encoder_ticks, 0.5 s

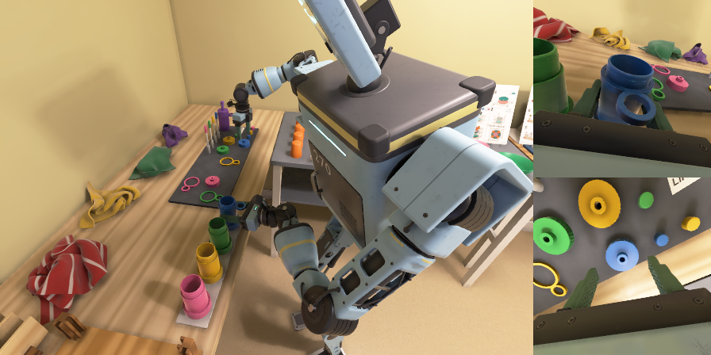R joints 101 116 -108 97 90 -65 -154, 168 -687 79, 0 0 -100, -72 -70 0, 74. L joints 51 4 -96 99 -46 -61 -97, 357 -186 71, 78 -60 -17, -61 -79 0, 57. Torso joints 470. Base. Camera 445 464 718, -26 -75 -61, -95 32 1
3200,3372,814,3150,3072,1304,293,74,2630,2093,955,3171,1528,1357,949,57,470,0,0,2048

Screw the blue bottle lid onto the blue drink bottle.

3196,3320,713,3101,3088,1409,294,74,2629,2093,955,3172,1528,1356,949,48,470,0,0,2048
